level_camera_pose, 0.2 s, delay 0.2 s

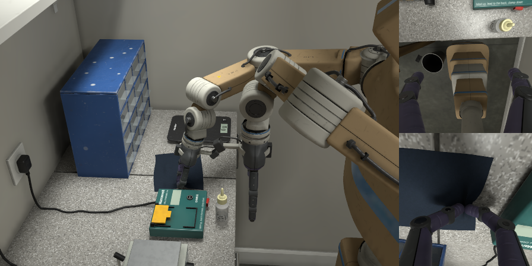R -74 823 1006, -28 96 1, 7 3 -100, 0, tips 0 -10 142, 0 6 141. L 107 643 748, 0 100 0, 8 0 100, 126, tips 0 75 146, 0 -74 147. Camera 836, -1 54 84, 100 2 0
R481706501472596501507503400000t500500500i500500500 L527661437500600500508500600126t500500500i500500500

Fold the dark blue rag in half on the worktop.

R481706501473596501507503400029t500485505i500517506
